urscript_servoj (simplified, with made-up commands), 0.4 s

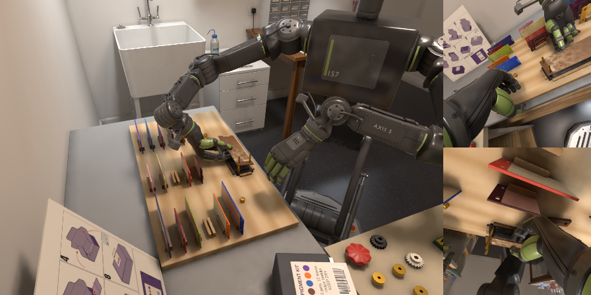R joints 49 56 -52 78 108 -105 82, 388 -273 65, -53 83 -19, -4 -25 -97, 13, tips 15 33 124, 23 61 125, 6 61 125, -10 40 65, -22 39 58. L joints 68 18 -78 107 48 -70 52, 430 -89 88, -9 -11 -99, -80 61 0, 35, tips 15 -22 125, 21 -71 125, 4 -72 126, -12 -73 122, -27 -75 109. Torso joints 388. Base. Camera 1046 66 618, -71 -39 -59, -48 88 0
right: servoj([0.8566, 0.9729, -0.9162, 1.3531, 1.8786, -1.8328, 1.4354])
right: rq_move(220)
right: set_thumb([0.015, 0.033, 0.124])
right: set_index([0.023, 0.061, 0.125])
right: set_middle([0.006, 0.061, 0.125])
right: set_ring([-0.010, 0.040, 0.065])
right: set_little([-0.022, 0.039, 0.058])
left: servoj([1.1807, 0.3067, -1.3568, 1.8615, 0.8361, -1.2283, 0.9143])
left: rq_move(162)
left: set_thumb([0.015, -0.022, 0.125])
left: set_index([0.021, -0.071, 0.125])
left: set_middle([0.004, -0.072, 0.126])
left: set_ring([-0.012, -0.073, 0.122])
left: set_little([-0.027, -0.075, 0.109])
set_torso([0.388])
set_base([0.000, 0.000, 0.0000])

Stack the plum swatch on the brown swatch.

right: servoj([0.8621, 1.1197, -0.8822, 1.5326, 1.7672, -1.7489, 1.4400])
right: set_middle([0.007, 0.061, 0.125])
right: set_ring([-0.010, 0.040, 0.066])
right: set_little([-0.022, 0.039, 0.060])
left: servoj([1.1804, 0.3079, -1.3566, 1.8624, 0.8362, -1.2278, 0.9140])
left: set_thumb([0.015, -0.021, 0.125])
left: set_index([0.021, -0.072, 0.126])
set_base([0.000, 0.000, 0.0004])
